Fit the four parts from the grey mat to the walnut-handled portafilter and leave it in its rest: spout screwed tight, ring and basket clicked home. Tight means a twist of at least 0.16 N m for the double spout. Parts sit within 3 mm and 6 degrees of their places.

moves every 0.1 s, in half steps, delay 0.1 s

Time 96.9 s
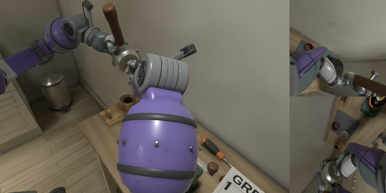C541 R494570360454501589516598507008t508531623i519552624m510558625r490543556e494582253 L487567371544499410423449463063t518490624i519413625m504410625r487415621e388595429

R498500500496500508500t515533486m495482491 L502500502502500494500
R500500500496500506500i499488494m496480489 L502500502504500494500t499450483i500528496
R500498500498498506500 L502500502504498494500
Rt517532486i498489495m494479489
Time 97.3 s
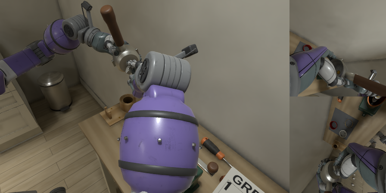C541 R494570360454501589512599505007t507533623i523549623m508560626r490543556e495582254 L488567371544499410421452462063t517490624i519413625m504410625r487415621e388596429

L500500502
R500500500500500500500t519532486i498492496 L500498500500500500500
Rt520532486i498491496m496477488
hold
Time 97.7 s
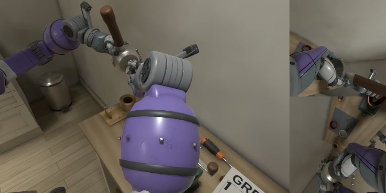C541 R494570360454501589512599506007t507533623i523549623m509560626r490543556e495582254 L488567371544499410421452461063t517489624i519413625m504410625r487415621e388596429

Lt498450483i501528496
Rt521533485m496477487
Rt515522492i498495497m497484492
Rt504505499i499499499m499496498
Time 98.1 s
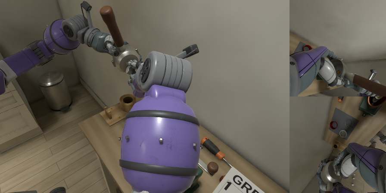C541 R494570360454501589512599506007t507532623i524549624m509560626r490543556e495582254 L488567371544499410421452461063t516489624i521413625m504410625r487414621e388596429

Rt500499500i500501500m500501500
Rt501498500i500501500m500501500
Rt502498500i501502500m500501500
Rt502498500i501503500m500500499 Lt507451484m500518498
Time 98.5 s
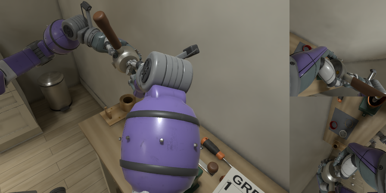C541 R494570360454501589512599505013t506530623i524551624m510564627r490543556e495582254 L488567371544499410421453461063t509489624i521414625m505409625r487412621e388596429

Rt504494501i501511501m499503499r500499502
Rt507490501i501516502m499507498r500498506 Lt510451485r501510500
Rt508492501m497506498r500497507
Rt505498501i499508501m497504499r500498506 Lt511451484i498526496
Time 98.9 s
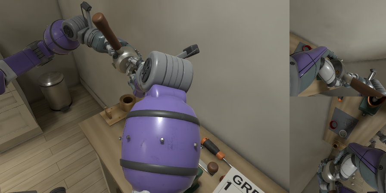C541 R494570360454500589511599505028t511523624i525563625m509569625r490541560e495582254 L488567371544499410421453461063t509489624i522414625m505409625r487412621e388596429

Rt502503500i499504500m497500500r500499504
Ri499502500m499498500r500500503
Rm500498500
hold
hold
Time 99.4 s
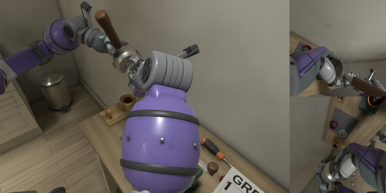C541 R494570360454500589511599505030t514524624i524569625m506570625r490540566e495582254 L488567371544499410421453461063t513489624i521413625m505409625r487413621e388596429

R507498480t501500500 Lt509451484m500518498
R518498459500500498500 L498500502502502500500
R529498437504500492500 L497514512516508499500
R536498422509500482500 L495530528532516498500
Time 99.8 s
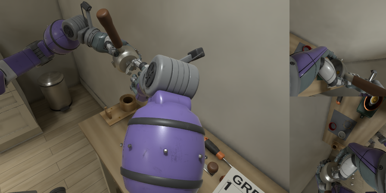C541 R497570353454501589514599506030t515524624i524569625m506570625r490540566e493583248 L487568372542503409420455461063t516489624i520413625m504410625r487414621e387596430

R540498416518500465500 L494548548552526498500
R540500416528500449500 L493560558566534497500
R542500416533498436500 L491566561574538496500
R542498416533498434500e445520406 L491568559574538496500t504451484m500517498r502508500
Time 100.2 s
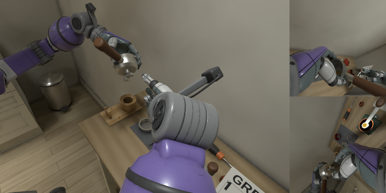C541 R506569336454500589545586523030t515524624i524569625m506570625r490540566e486588231 L485582383523542412411473464062t517489624i520413625m504410625r487414621e389595429

R542498416533500434500 L491568559574538496500
R540498416533500436500 L489566555574538496500
R540500416535498436500 L489570555574538494500
R542498418533498436500 L489572555576538494500t503451484
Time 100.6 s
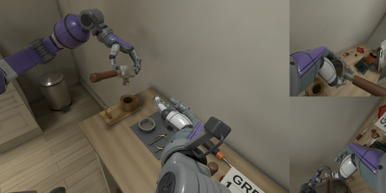C541 R514569318454500589577550540030t515524624i524569625m506570625r490540566e474591214 L482598396504582442402491480062t517489624i520413625m503410625r487414622e391594429

R537498432527500447500 L488572553574536496500
R526500449520502459500 L486576551572536497500e488500503
R515500471513500475500 L488590543562530497500t502450484e478512503
L490600533546524498500e472518503
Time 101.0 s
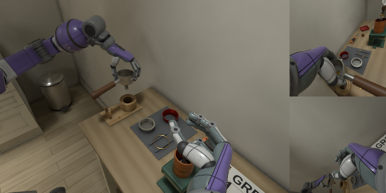C541 R520569308455500589587519545030t515524624i524569625m506570625r490540566e468591208 L480613407498599484400498500062t517489624i520414625m503410625r487414622e390594429

R500500500 L495592518526514501500
L498570506t501451484
L500536498
L498512498
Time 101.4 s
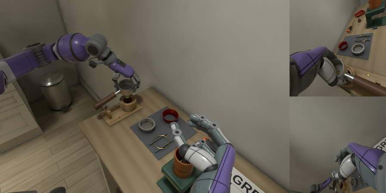C541 R520569307454500589587517546030t515524624i524569625m506570625r490540566e467591208 L479631411498600500400498509062t517489625i520413625m503410625r487414622e385599429

hold
Lt500451484
L500498500498500500500
L502504498488498499500
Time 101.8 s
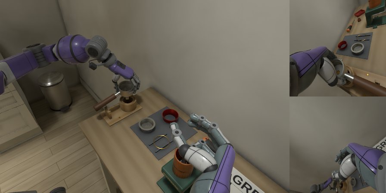C541 R520569307454500589587517546030t515524624i524569625m506570625r490540566e467591208 L479631411498600500400498508062t517489624i520413625m503410625r487414622e385599429

L502512496480498499500
L500516496484500499500
L500516498
L500510498t500451484m501517498r503508499
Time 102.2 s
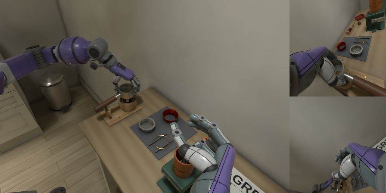C541 R520569307454500589587517546030t515524624i524569625m506570625r490540566e467591208 L479635410499599490400500508062t516489624i520413625m504410625r487414622e383601429

hold
hold
hold
L500508500
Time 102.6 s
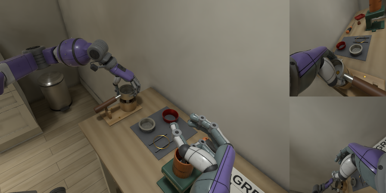C541 R520569307454500589587517546030t515524624i524569625m506570625r490540566e467591208 L479636409499600490400500508063t514489624i521414625m504409625r488413621e383601429

L500520500
L498524500
L500518500
L500512500
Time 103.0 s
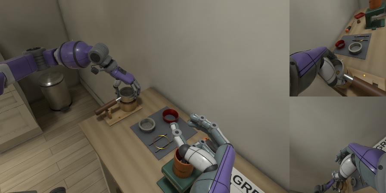C541 R520569307454500589587517546030t515524624i524569625m506570625r490540566e467591208 L479640410499599490400500508063t515489624i521413625m504409625r488413621e383603429

L500510500
hold
hold
hold
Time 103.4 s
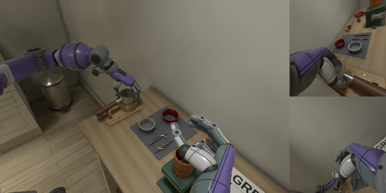C541 R520569307454500589587517546030t515524624i524569625m506570625r490540566e467591208 L479642409499599490400500508062t515489624i520413625m504410625r487413621e383604429

hold
L498502500t500474495i500514499m500509499r501504500
Lt500501500i500501500m500501500r500501500
Li500499500m500499500r500499500
R500500500 L500498500t499501500i500499500m500498500r500498500
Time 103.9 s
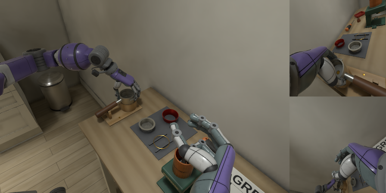C541 R520569307454500589587517546030t515524624i524569625m506570625r490540566e467591208 L479642409499600490400500508066t517492624i521412625m504409625r487413621e382604429

Lt499501500i500498500m500498500r500497500
Li500498500m500497500r500497500
Lt499508499i500492500m500492500r500492500
Lt499514499i500488500m500487500r500487500
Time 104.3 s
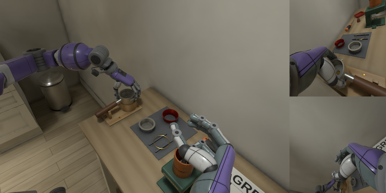C541 R520569307454500589587517546030t515524624i524569625m506570625r490540566e467591208 L479642409499600490400500508073t516494624i521408625m504404625r487408622e383604429

Lt499512500i500492501m500490500r500490500
Lt500506500i500497500m500496500r500496500
L500494500t500500501i500502500m500502500r500502500
L500484500i500503500m500504500r500504500
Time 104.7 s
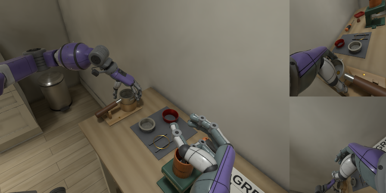C541 R520569307454500589587517546030t515524624i524569625m506570625r490540566e467592208 L479642409499600490400500508091t515505624i521402627m504396625r487399622e383604429

L500470500i500498499m500504500
L500458500t500499500i500495498m500504500
L500454500i500495498m500504500
L500462498i500495498
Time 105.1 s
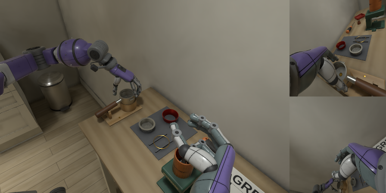C541 R520569307454500589587517546030t515524624i524569625m506570625r490540566e467591208 L479634410499600490400500508087t515504625i521404627m504401625r487402622e384601429

L500476500
L500488500
hold
hold
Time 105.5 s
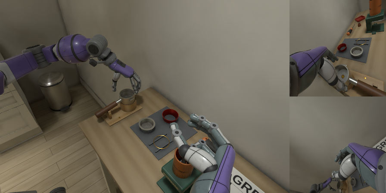C541 R520569307454500589587517546030t515524624i524569625m506570625r490540566e467592208 L479631409499600490400500508086t515504625i520404627m504402625r487402622e384600429

hold
Lm500502500
Lt500502500i499494498m500514498r500508500
Lt500505499i497492497m501540483r501534492
Lt500507499i495491497m501547464r502553469
Lt500506499i496491497m502536453r503546453
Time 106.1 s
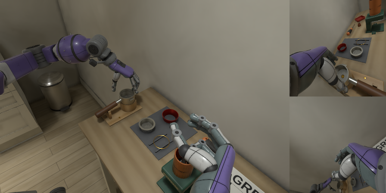C541 R520569307454500589587517546030t515524624i524569625m506570625r490540566e467591208 L479631409499600490400500508073t515509624i518401626m505441609r488437612e384600429

Lr502523455
hold
hold
Lm500501499r500500497
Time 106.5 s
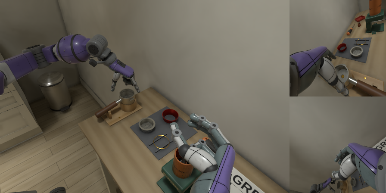C541 R520569307454500589587517546030t515524624i524569625m506570625r490540566e467591208 L479631409499600490400500508072t515512623i515394624m506456575r490460568e384600429

L507500488500496500500t500490501i500505501
L520500465502490500500t500485501i500511502
L537500438504484502500t500485498i500511501e550502490
L550502414504476502500t500489493i500513496e575504480
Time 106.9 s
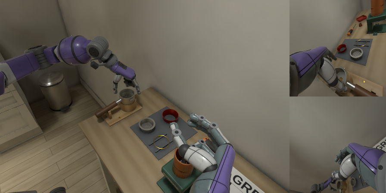C541 R520569307454500589587517546030t515524624i524569625m506570625r490540566e467591208 L483631403499600491400499502053t515498624i515404625m506457575r490460567e389601428

L559508397506472502500t501488486i500512490e593510470
L561520395506472500500t501490485i500513484e600518457
L557532399506472500500t501489489i501511486e596522449
L555544401506472500500t501488494i501510492e595526439
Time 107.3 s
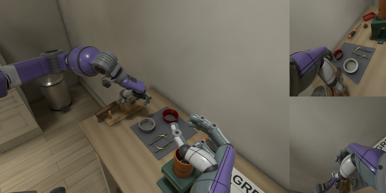C541 R520569307454500589587517546030t515524624i524569625m506570625r490540566e467591208 L495635382500600495402499482030t516484608i516422610m506457575r490460567e409604420

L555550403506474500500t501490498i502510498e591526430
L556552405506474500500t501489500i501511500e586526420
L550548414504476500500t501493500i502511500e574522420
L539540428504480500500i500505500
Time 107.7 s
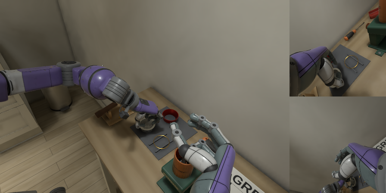C541 R520569307454500589587517546030t515524624i524569625m506570625r490540566e467591208 L506645363500600498407499464011t517471607i518435608m506457575r490460567e427609405

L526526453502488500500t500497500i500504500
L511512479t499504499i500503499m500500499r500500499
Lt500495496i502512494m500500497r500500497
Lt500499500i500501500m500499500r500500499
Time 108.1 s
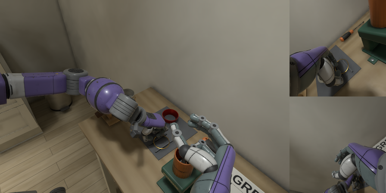C541 R520569307454500589587517546030t515524624i524569625m506570625r490540566e467591208 L510648357500600499409499459007t517470605i518441606m506457573r490460565e432610398

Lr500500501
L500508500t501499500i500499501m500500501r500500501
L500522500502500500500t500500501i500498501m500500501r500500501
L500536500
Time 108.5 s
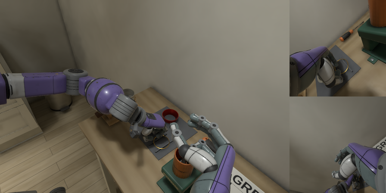C541 R520569307454500589587517546030t515524624i524569625m506570625r490540566e467591208 L510650357500600500409500459003t518467605i519441607m506456574r490460566e431611398

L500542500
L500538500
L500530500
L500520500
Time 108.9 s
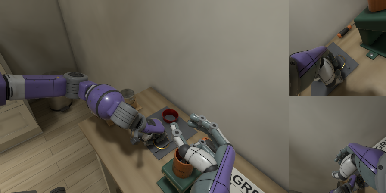C541 R520569307454500589587517546030t515524624i524569625m506570625r490540566e467591208 L510658357500600500409500459005t518468607i518439608m506456574r490460566e430615397

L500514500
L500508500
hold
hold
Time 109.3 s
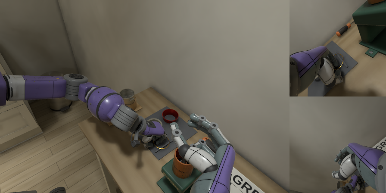C541 R520569307454500589587517546030t515524624i524569625m506570625r490540566e467591208 L510660357500600500409500459005t518468607i518439608m506456574r490460566e430616397

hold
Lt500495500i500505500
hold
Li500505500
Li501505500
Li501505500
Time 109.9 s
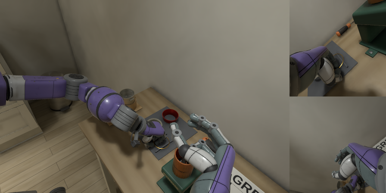C541 R520569307454500589587517546030t515524624i524569625m506570625r490540566e467591208 L510660357500600500409500459000t518463607i518444608m506456574r490460566e430616397

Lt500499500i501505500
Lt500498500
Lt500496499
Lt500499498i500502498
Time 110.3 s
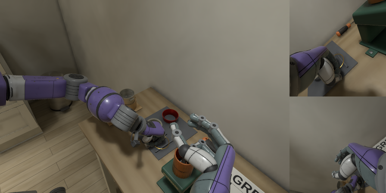C541 R520569307454500589587517546030t515524624i524569625m506570625r490540566e467591208 L510660357500600500409500459000t518462607i520449609m506456574r490460566e430616397

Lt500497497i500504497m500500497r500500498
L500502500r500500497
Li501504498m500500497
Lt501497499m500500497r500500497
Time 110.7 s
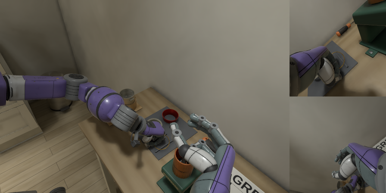C541 R520569307454500589587517546030t515524624i524569625m506570625r490540566e467591208 L510660357500600500409500459000t517461605i519450608m506456572r490460564e430616397

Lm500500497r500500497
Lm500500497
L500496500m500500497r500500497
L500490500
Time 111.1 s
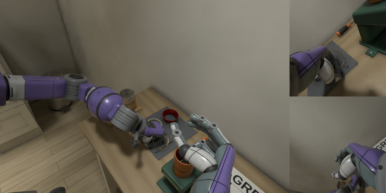C541 R520569307454500589587517546030t515524624i524569625m506570625r490540566e467591208 L510660357500600500409500459000t518461606i520450608m506456569r490460561e430616397

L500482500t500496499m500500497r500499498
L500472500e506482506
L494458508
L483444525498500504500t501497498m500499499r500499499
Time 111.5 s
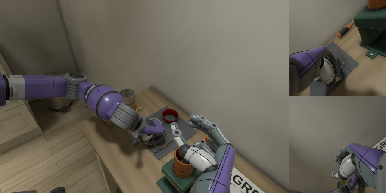C541 R520569307454500589587517546030t515524624i524569625m506570625r490540566e467592208 L510655357500600500409500459000t517461606i520450608m506456565r490459558e430613398

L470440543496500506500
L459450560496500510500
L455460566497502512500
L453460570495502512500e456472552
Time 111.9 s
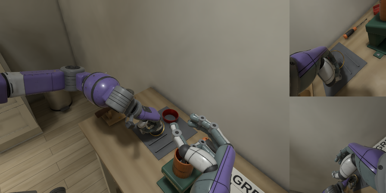C541 R520569307454500589587517546030t515524624i524569625m506570625r490540566e467592208 L503644367495600498409495459000t518461606i520450608m506455564r490458558e424609407

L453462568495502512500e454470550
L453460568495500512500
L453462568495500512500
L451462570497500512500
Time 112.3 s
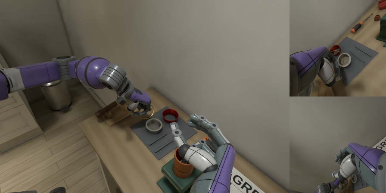C541 R520569307454500589587517546030t515524624i524569625m506570625r490540566e467591208 L493636381487599494409486460000t518461606i520450608m506455564r490458558e415603417

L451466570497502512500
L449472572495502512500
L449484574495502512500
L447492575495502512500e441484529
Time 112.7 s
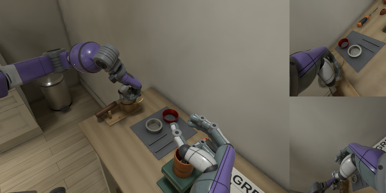C541 R520569307454500589587517546030t515524624i524569625m506570625r490540566e467591208 L482630395479597491410477462000t518461606i520450608m506455564r490458558e404600424

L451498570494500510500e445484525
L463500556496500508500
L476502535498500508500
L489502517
